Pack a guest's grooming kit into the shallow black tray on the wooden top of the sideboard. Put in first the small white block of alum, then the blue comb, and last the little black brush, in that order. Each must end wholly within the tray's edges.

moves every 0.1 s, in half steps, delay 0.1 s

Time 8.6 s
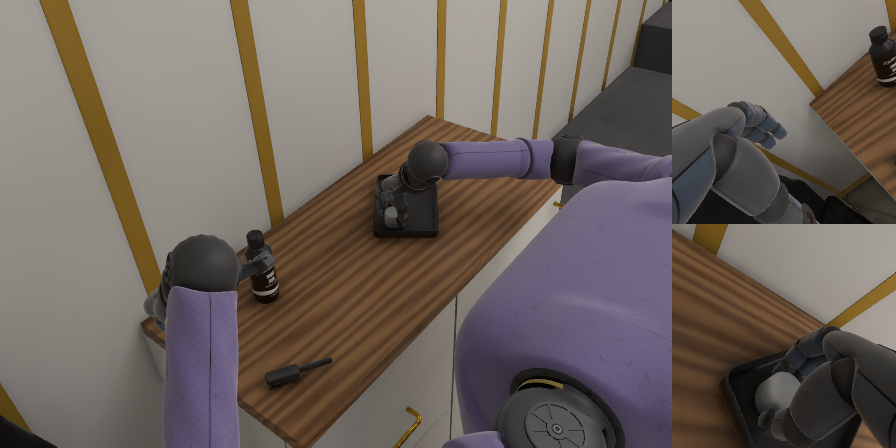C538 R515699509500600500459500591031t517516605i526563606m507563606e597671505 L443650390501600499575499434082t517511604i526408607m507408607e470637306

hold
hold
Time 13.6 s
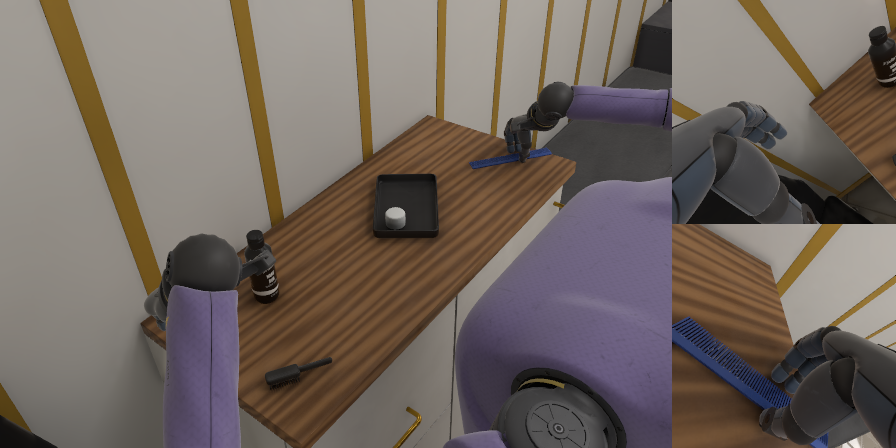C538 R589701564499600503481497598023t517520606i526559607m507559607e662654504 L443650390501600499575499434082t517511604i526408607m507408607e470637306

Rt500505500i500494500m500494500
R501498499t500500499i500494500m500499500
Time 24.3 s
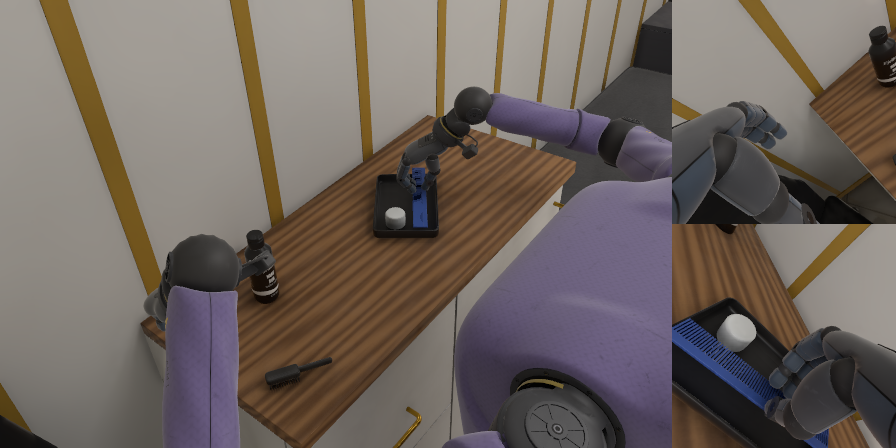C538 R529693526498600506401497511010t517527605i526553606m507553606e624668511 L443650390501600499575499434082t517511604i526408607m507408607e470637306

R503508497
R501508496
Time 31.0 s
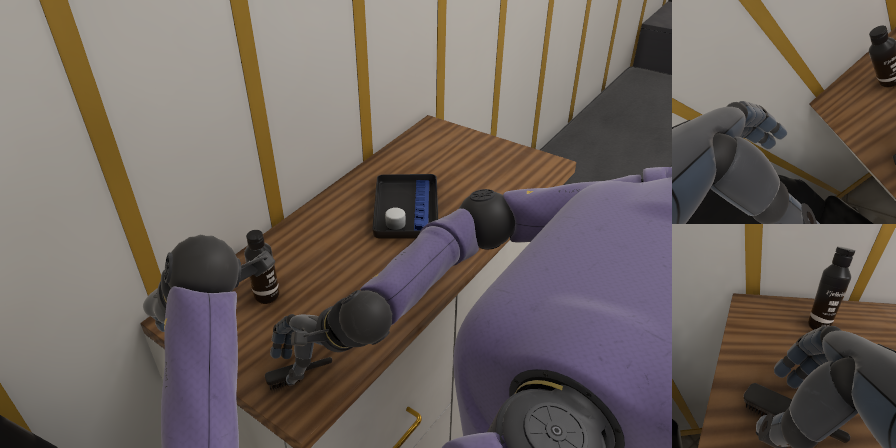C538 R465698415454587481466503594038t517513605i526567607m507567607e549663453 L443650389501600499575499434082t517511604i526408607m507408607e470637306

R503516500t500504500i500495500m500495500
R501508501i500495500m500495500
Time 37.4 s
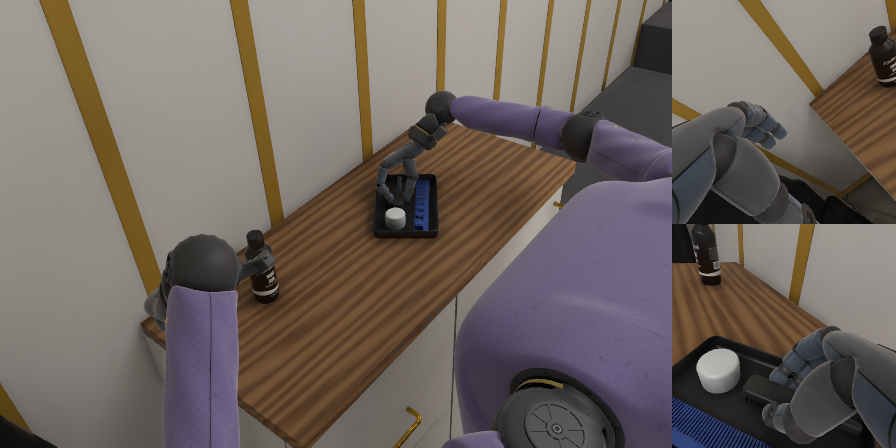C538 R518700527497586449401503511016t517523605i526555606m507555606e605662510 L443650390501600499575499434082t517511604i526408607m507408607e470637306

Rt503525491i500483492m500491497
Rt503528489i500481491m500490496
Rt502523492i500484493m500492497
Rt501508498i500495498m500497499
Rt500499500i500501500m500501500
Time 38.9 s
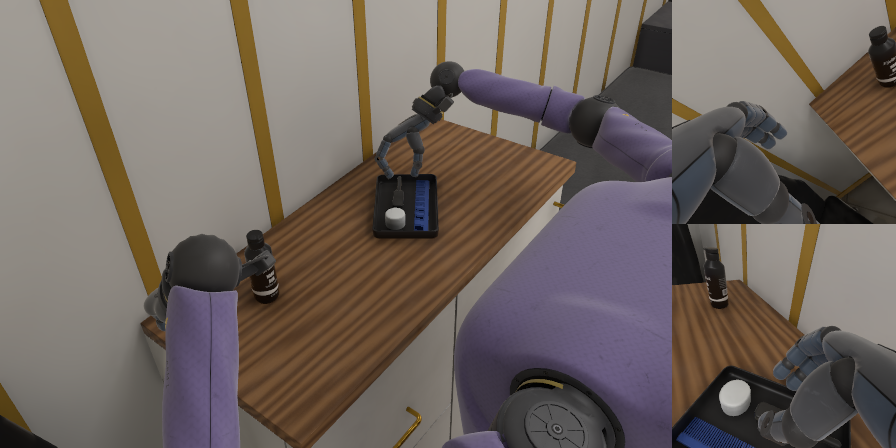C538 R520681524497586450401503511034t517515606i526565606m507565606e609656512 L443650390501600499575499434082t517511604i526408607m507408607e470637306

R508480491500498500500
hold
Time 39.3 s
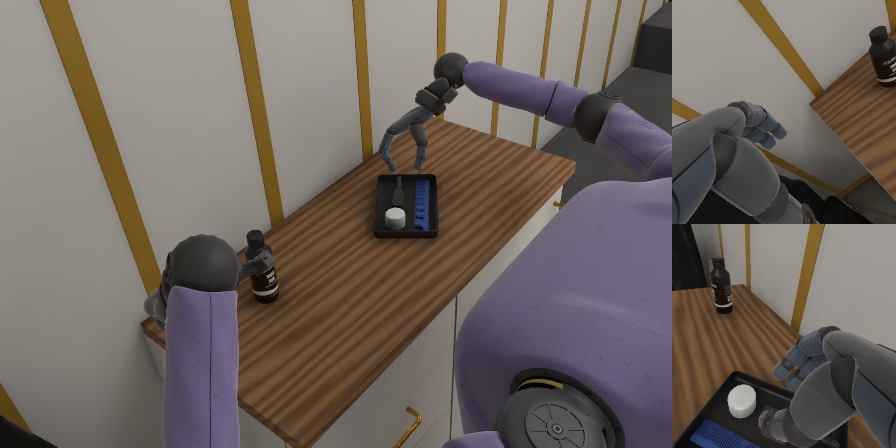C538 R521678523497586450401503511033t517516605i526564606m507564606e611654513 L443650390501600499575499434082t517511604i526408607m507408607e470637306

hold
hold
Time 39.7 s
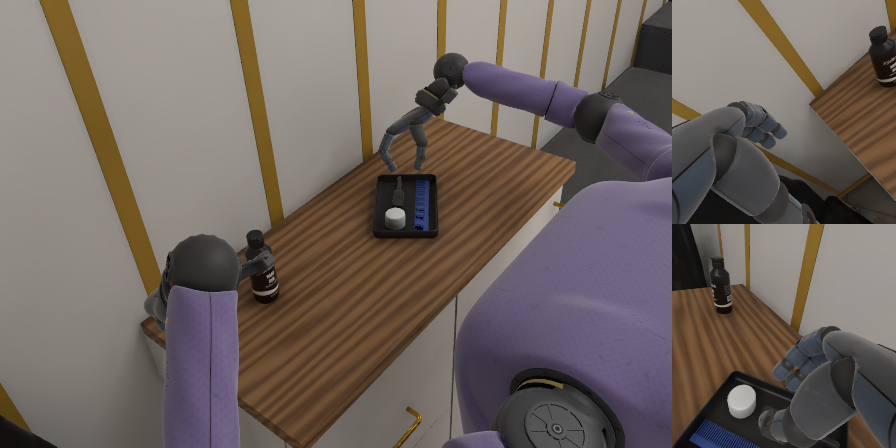C538 R521678523497586450401503511033t517516605i526564606m507564606e611654513 L443650390501600499575499434082t517511604i526408607m507408607e470637306

hold
hold
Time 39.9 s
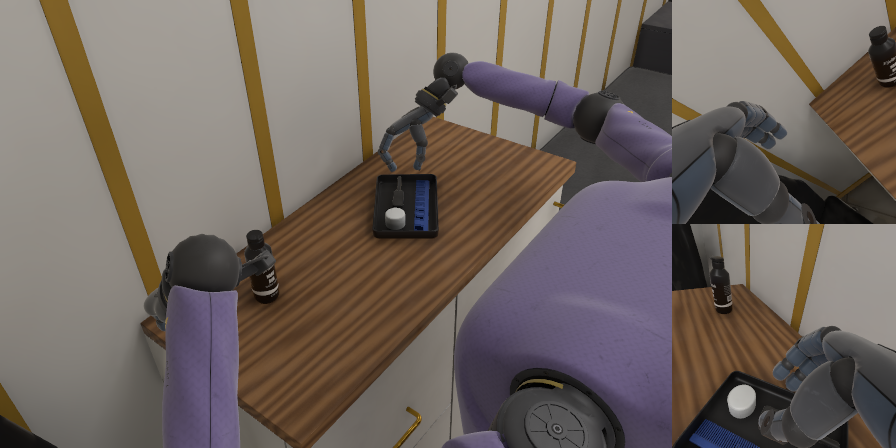C538 R521678523497586450401503511033t517516605i526564606m507564606e611654513 L443650390501600499575499434082t517511604i526408607m507408607e470637306

done
